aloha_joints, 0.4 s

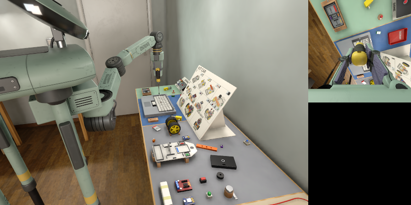R joints -63 111 81 50 79 110 -41, 736 372 197, 0 0 -100, 77 -63 0, 31. Torso joints 615. Base. Camera 125 -665 555, 43 79 -44, 86 -50 -5
[-1.100, 1.930, 1.417, 0.877, 1.380, 1.912, -0.724, 0.26, 0.615, 0.000, 0.000, 0.000]

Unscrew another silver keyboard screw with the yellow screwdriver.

[-1.086, 1.916, 1.389, 0.861, 1.415, 1.928, 0.251, 0.18, 0.615, 0.000, 0.000, 0.000]
